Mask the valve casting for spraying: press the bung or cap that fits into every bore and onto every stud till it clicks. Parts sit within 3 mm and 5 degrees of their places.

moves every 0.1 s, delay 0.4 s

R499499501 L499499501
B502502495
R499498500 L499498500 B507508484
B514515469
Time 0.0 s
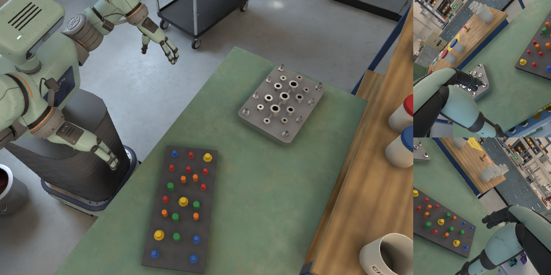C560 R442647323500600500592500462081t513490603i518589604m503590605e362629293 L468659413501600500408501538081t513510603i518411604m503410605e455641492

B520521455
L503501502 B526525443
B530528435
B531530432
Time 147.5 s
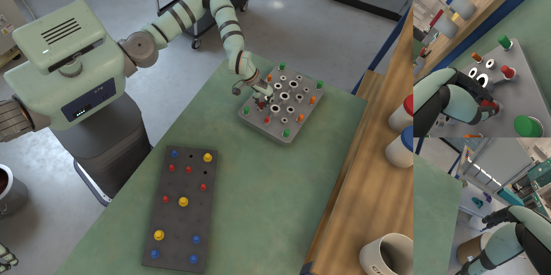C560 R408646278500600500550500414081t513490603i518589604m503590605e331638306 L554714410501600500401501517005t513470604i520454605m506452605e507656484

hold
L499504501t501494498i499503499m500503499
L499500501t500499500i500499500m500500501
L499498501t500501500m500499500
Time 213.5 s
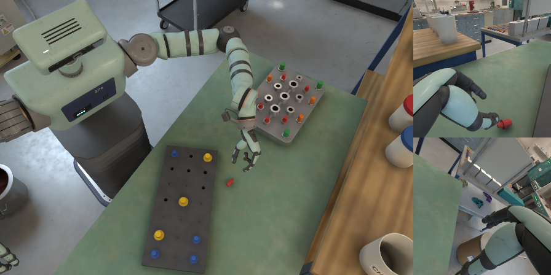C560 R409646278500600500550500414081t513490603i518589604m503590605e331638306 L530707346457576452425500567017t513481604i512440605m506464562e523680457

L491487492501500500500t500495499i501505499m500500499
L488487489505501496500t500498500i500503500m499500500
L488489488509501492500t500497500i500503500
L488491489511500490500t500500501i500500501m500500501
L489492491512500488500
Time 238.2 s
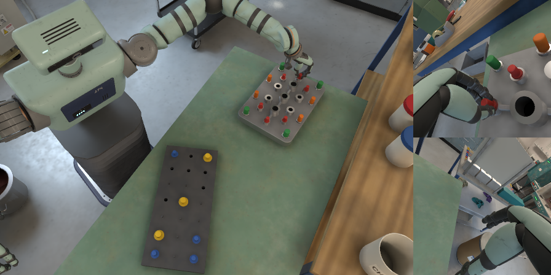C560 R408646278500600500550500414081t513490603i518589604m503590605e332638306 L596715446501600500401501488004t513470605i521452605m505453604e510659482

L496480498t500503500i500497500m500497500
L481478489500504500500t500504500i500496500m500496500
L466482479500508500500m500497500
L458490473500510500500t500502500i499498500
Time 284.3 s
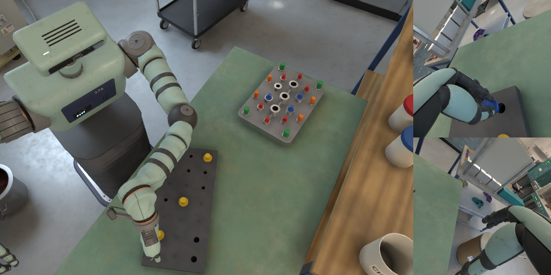C560 R408646278500600500550500414081t513490603i518589604m503590605e331638306 L468712285500600500463500593005t513471604i520454606m506453605e486684376

L532498546501489501500
L532498546502489500500
L531499545502490500500
L531499546501490500500
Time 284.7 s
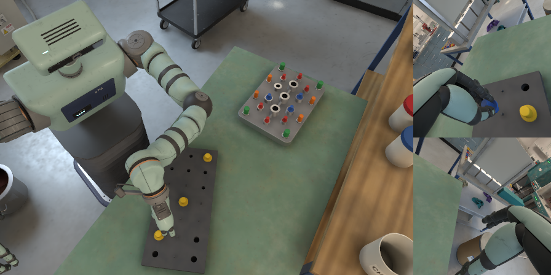C560 R408646278500600500550500414081t513490603i518589604m503590605e331638306 L478701300501600499450501587005t513470604i520454606m505453605e499680385

L532498546501489500500
L533499546501489501500
L532499546501489501500
L532499546501489500500e513498543
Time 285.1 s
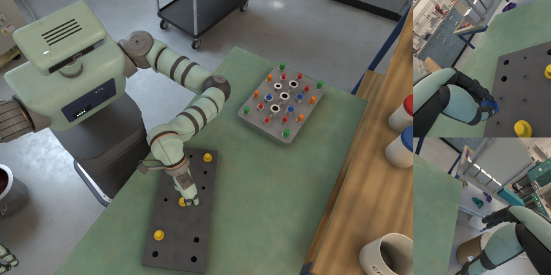C560 R408646278500600500550500414081t513490603i518589604m503590605e331638306 L492701319500600499438501578004t513470604i520454606m505453605e513679401

L532499545501490500500
L532499545501490500500
L531498546501489500500
L531498546501489500500
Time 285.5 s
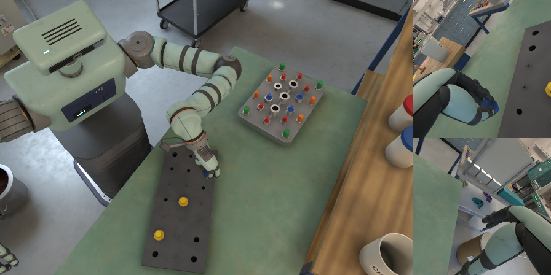C560 R409646278500600500550500414081t513490603i518589604m503590605e331638306 L506701339500600499426501567004t513470604i520454606m505453605e522676420

L532499545501489501500
L532499545501489501500
L531498545501490500500
L531499545501490499500
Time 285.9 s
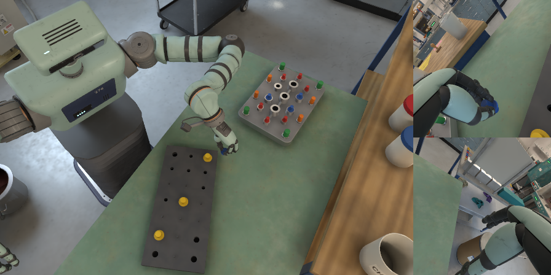C560 R409646278500600500550500414081t513490603i518589604m503590605e331638306 L520701359501600499416501555004t513470604i520454606m505453605e525674441

L531499545501489500500
L531498545500489500500
L531498545500490499500
L531498545500490499500
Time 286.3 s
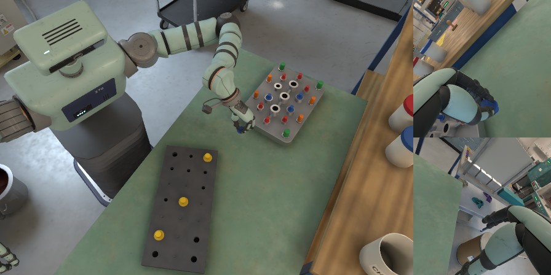C560 R409646278500600500550500414081t513490603i518589604m503590605e331638306 L534701378500600500409500541004t513470604i520454606m505453605e521668463

L530498545500490500500
L530498545501490500500
L531498544501489500500
L530499544500489499500
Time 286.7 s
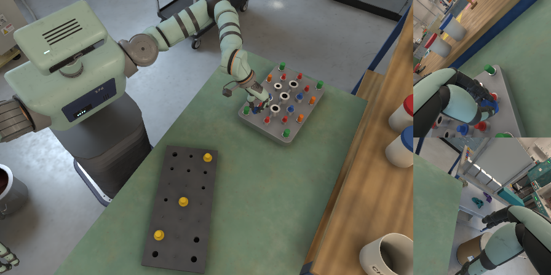C560 R409646279500600500550500414081t513490603i518589604m503590605e331638306 L548701398500600500403500526004t513470604i520454606m505453605e512659479

L528501541500490499500
L524503537501492500500
L516506526501494500500
L509509514500496499500
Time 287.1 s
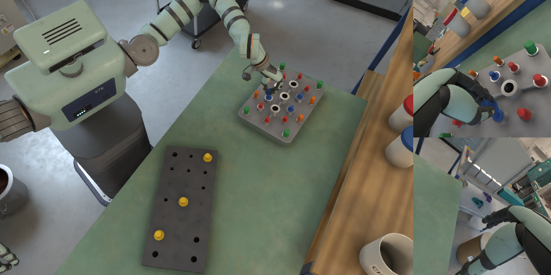C560 R409646279500600500550500414081t513490603i518589604m503590605e331638306 L562701418499600500400499510004t513470604i520454606m505453605e502650486

L503505506
hold
hold
L499498500
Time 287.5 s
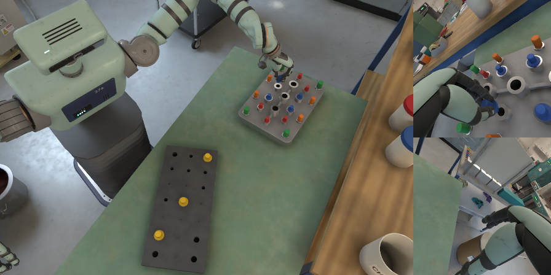C560 R409646279500600500550500414081t513490603i518589604m503590605e331638306 L572703433499600500400499498004t513470604i520454606m505453605e499647488

L499500500
L498504499500500497500
L497508498499500495500
L498509498499500496500
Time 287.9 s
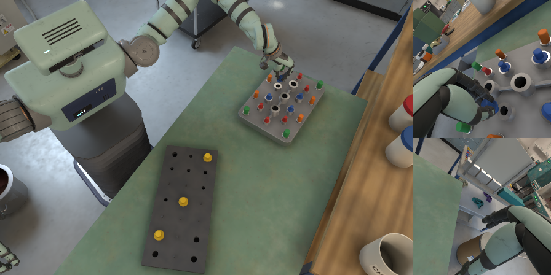C560 R409646279500600500550500414081t513490603i518589604m503590605e331638306 L573705435500600500400500496004t513470604i520454606m505453605e499647488

L499508500
L498507500
L499506501
L499507501
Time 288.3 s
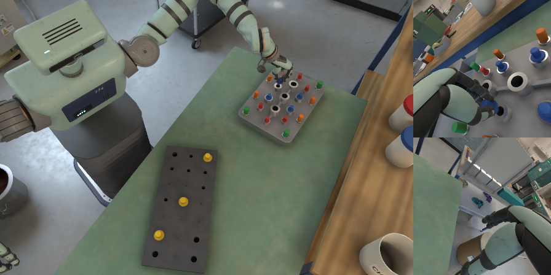C560 R409646278500600500550500414081t513490603i518589604m503590605e331638306 L573708434505600499400505496004t513470604i520454606m505453605e499647488

L499508500
L499510500t502489496i498508496
L499511501
L499512501
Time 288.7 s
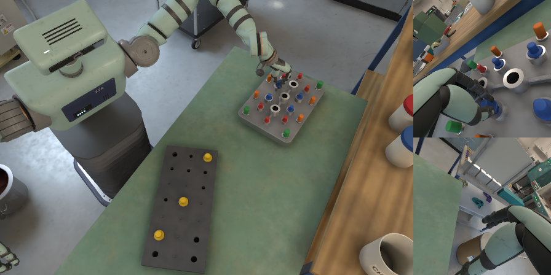C560 R409646279500600500550500414081t513490603i518589604m503590605e331638306 L573712434506600499400505496004t512470604i520454606m505452605e499647488

L499509501t502487496i498507498
hold
hold
hold
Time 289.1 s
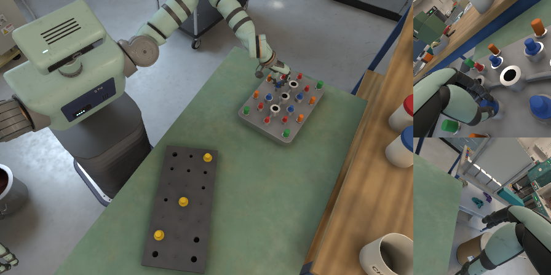C560 R408646278500600500550500414081t513490603i518589604m503590605e331638306 L573714434506600499400506496004t512470604i521454605m505452605e500648487

L500505500t501491497i498505498m500505498
L500500500t500497499i499502499m500502499
L499498501t500501500i500499500m500499500
L499496501t501501500i501498500
L499488501t501501500i500497500m500498500
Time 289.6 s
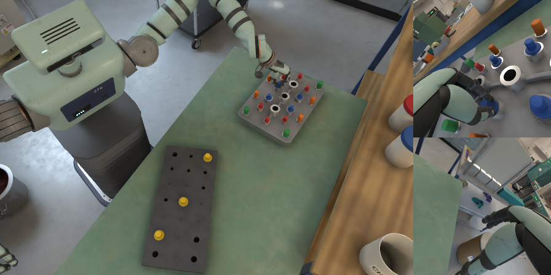C560 R408646278500600500550500414081t513490603i518589604m503590605e331638306 L573714434507600499400507496004t512470604i520454606m505452605e500648487

L497481499500501500500t501502500i500497500m500497500
L486480487500504500500t500503500i500496500m500496500
L475483475501507500500t500502500i500495500m500498500
L469490468501509501500t500505500i500493500m500495500
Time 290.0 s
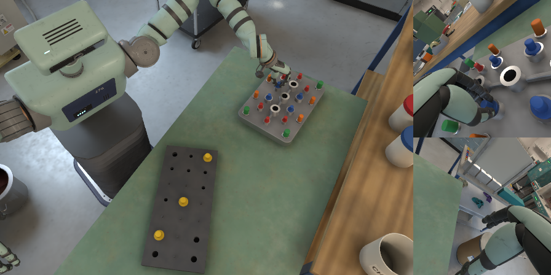C560 R409646278500600500550500414081t513490603i518589604m503590605e331638306 L573713434505600499400505496008t512472604i520453606m505451605e500648487

L466496464500511501500
L464499463500512501500
L464500463500513501500
L464500463500513502500
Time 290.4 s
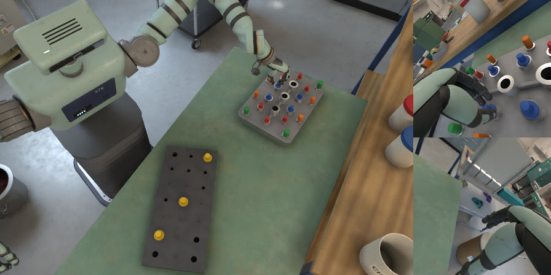C560 R409646279500600500550500414081t513490603i518589604m503590605e331638306 L568706428505600500400505502014t512475604i521449605m505447605e498646488

L464500462500512502500
L464500462500512501500
L464500463500512501500e526530477
L464500463500512501500e526530472
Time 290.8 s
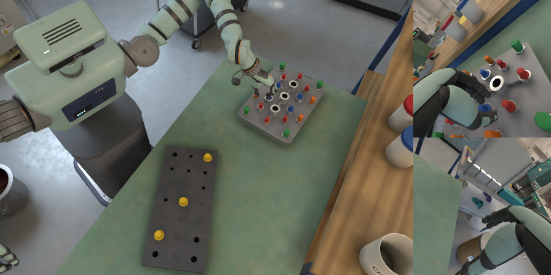C560 R409646278500600500550500414081t513490603i518589604m503590605e331638306 L553705412505600500402505520022t512478604i520443605m505444605e502648486

Re502502497 L464500462500513501500e524529466
L464500463500513501500
L464501463500512502500
L464501463500512501500
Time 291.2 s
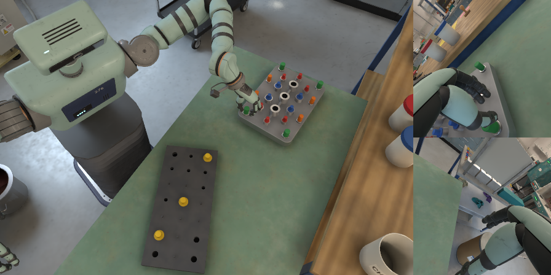C560 R409646278500600500550500414081t513490603i518589604m503590605e331638306 L537706395503600500407503537022t512478604i520443606m505443605e511659479

L464501464500512501500
L468504467500511501500
L473509472500510501500
L482512483500507501500
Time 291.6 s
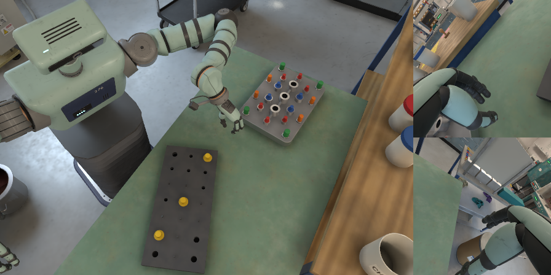C560 R409646278500600500550500414081t513490603i518589604m503590605e331638305 L521706378501600500416501554022t512478604i520443606m505443605e521671463

L491511493
L497506499499501500500
L499501501499501500500
hold
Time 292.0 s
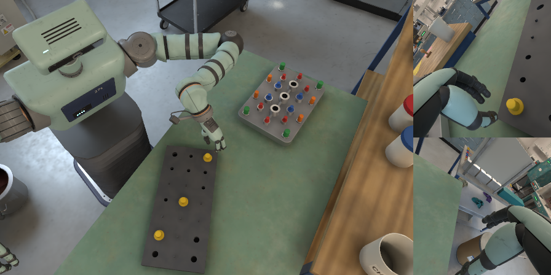C560 R409646278500600500550500414081t513490603i518589604m503590605e331638305 L508709363501600501426500568022t512478604i520443606m505443605e524677444

hold
hold
hold
L499499500
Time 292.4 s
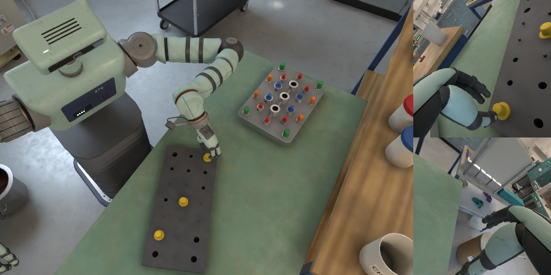C560 R409646278500600500550500414081t513490603i518589604m503590605e331638305 L505713361500600500429500570022t512478604i520443606m505443605e525680442

hold
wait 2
L499505501
L498511501
L498513501
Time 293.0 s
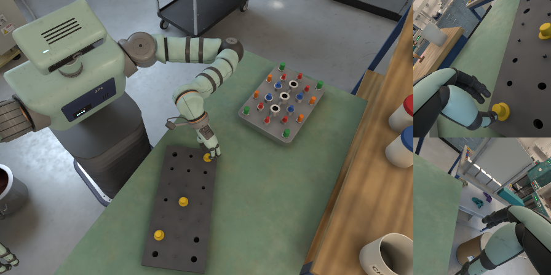C560 R409646278500600500550500414081t513490603i518589604m503590605e331638305 L505713360500600500429500570022t512478604i520443606m505443605e525680442

L499512501t500497500i500504500m500503500
L499508501t500495500i500506500m500505500
L500504501
L500501501t500496500i499506500m500505500
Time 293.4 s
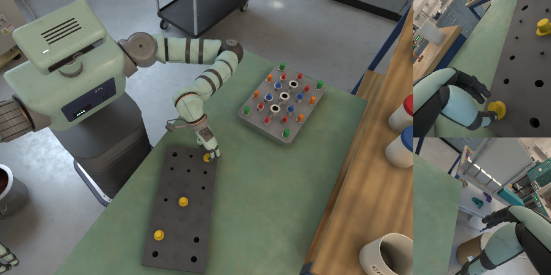C560 R409646278500600500550500414081t513490603i518589604m503590605e331638305 L505716360500600500429500570022t512478604i520443606m505443605e524682442

L499500501t500496500i499506500m500505500
Lt500501500i500503500m500501500
Lt501495499i499503499m500502499
Lt501489497i499504498m500504498
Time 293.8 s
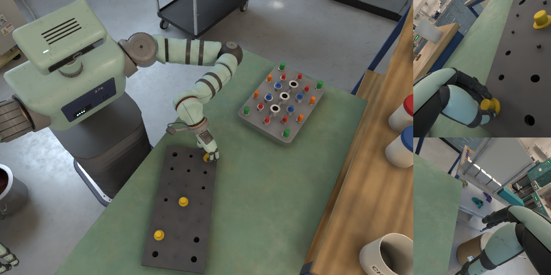C560 R409646278500600500550500414081t513490603i518589604m503590605e331638305 L505720360500600500429500570014t512475604i520449606m505448605e524685442

Lt502487496m500505497
L500498501t501490497m500503498
L500490501t501492497
L501479501500499500500
L505467505500496500500m500504498
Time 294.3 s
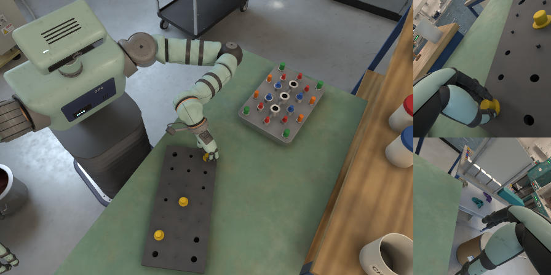C560 R409646278500600500550500414081t513490603i518589604m503590605e331638305 L505720360500600500429500570012t512474605i520451606m505449605e524685442

L513459511500493500500
L524465519500491500500
L535477527500489500500t501491498i499505498m500505499
L541488531500488500500m499504499e495492536
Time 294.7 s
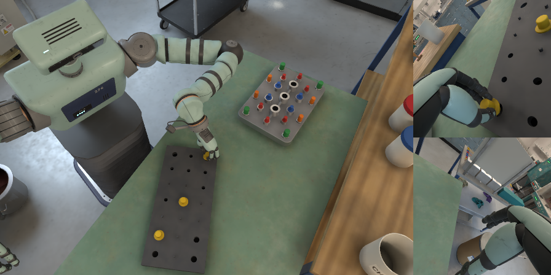C560 R409646278500600500550500414081t513490603i518589604m503590605e331638305 L505716360500600500428500570011t513473604i520451606m505449605e524682442

L543495533500488500500t501490497m499505498
L544498533500489500500t501489497i499505498
L543498532501489499500t501488496i499506498m500506497
L543498532501488499500m500506498
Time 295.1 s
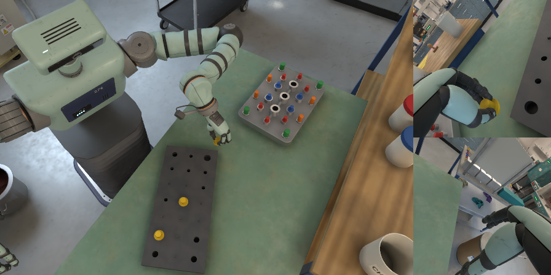C560 R408646278500600500550500414081t513490603i518589604m503590605e331638305 L513703366500600500421500561011t513473604i520451606m506449605e524671452

L543499533500488499500
L543499533500489499500
L542498532500489499500
L539499530500489499500
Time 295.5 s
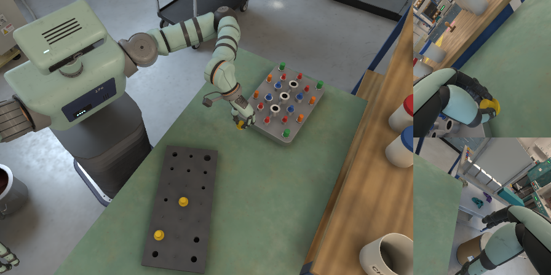C560 R409646278500600500550500414081t513490603i518589604m503590605e331638305 L535701382499600500410499544010t513473604i520451605m505449605e519667468

L535501527500490499500
L525503519500493500500
L514503511
L506501506501499499500t500490497i499505498
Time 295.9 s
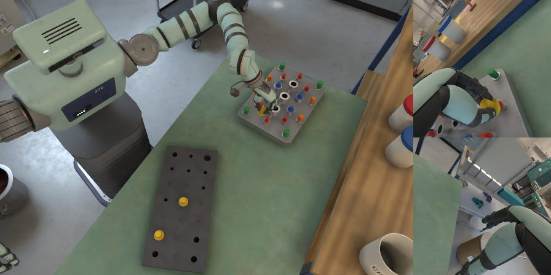C560 R409646279500600500550500414081t513490603i518589604m503590605e331638305 L554701397500600500404500528010t513473604i520451605m505449605e514662477

Lt499492498i499504499m500504498
hold
Lt500492498
Lm500505498
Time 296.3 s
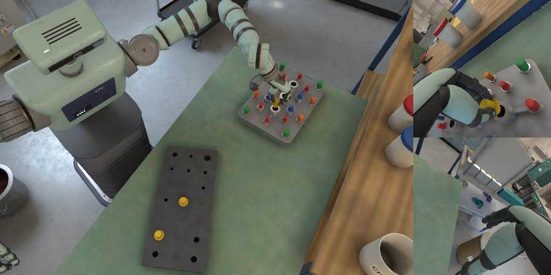C560 R409646278500600500550500414081t513490603i518589604m503590605e331638305 L566703405499600500402499518010t513473604i520451605m505449605e512661479

hold
L498499500
hold
hold
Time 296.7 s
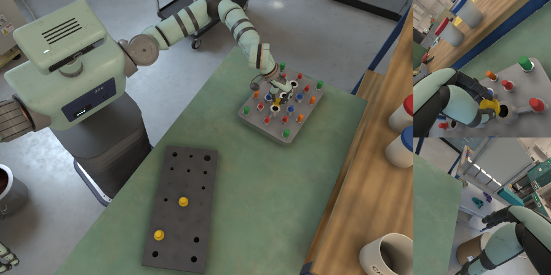C560 R409646278500600500550500414081t513490603i518589604m503590605e331638305 L567703406500600500402500518011t512473604i520451605m505449605e512661479

hold
L499503500
L500507499
L500509499
L499508500
